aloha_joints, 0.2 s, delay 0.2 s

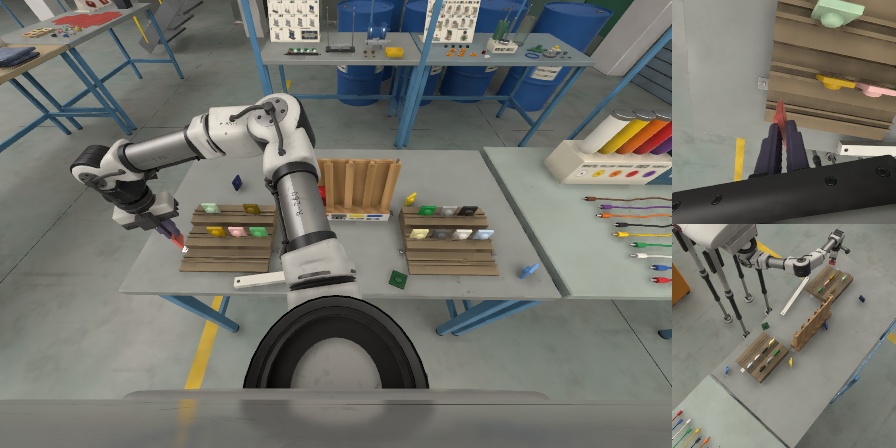R joints -9 106 -103 91 -74 77 73, 575 443 138, 0 0 -100, 39 -92 0, 7. Torso joints 663. Base. Head 0 54. Camera 243 0 644, 58 0 -81, 0 -100 0
[-0.153, 1.842, -1.798, 1.590, -1.298, 1.343, 1.282, 0.06, 0.663, 0.000, 0.000, 0.000, 0.001, 0.950]

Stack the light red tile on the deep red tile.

[0.103, 1.906, -1.686, 1.726, -1.250, 1.410, 0.902, 0.00, 0.663, 0.000, 0.000, 0.000, 0.002, 0.950]
